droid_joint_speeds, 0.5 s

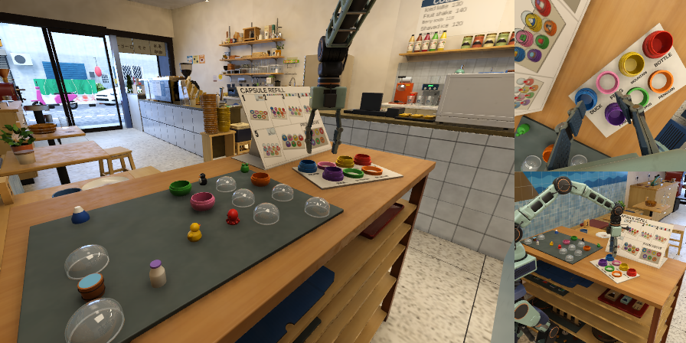R joints 25 48 -16 72 13 62 4, 537 -342 85, 0 -1 -100, -72 -70 1, 68. Torso joints 345. Base. Camera 135 303 272, 69 -63 -35, -67 -74 1

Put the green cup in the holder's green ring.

[-0.36, -0.15, 0.08, 0.25, -0.08, -0.12, -0.03, 0.51, 0.000, 0.000, 0.000, 0.000]
